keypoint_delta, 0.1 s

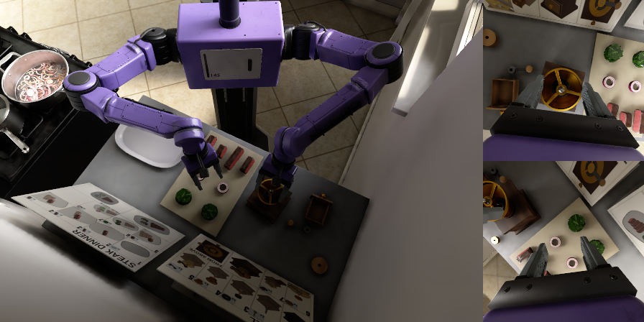R -113 908 330, 18 94 -29, -85 0 -52, 64. L 81 932 299, -21 90 -39, -87 1 50, 74. Base. Camera 1074, -1 92 40, 100 1 0

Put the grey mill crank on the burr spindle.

R500500500 L506484502499500500499500500 B500500500
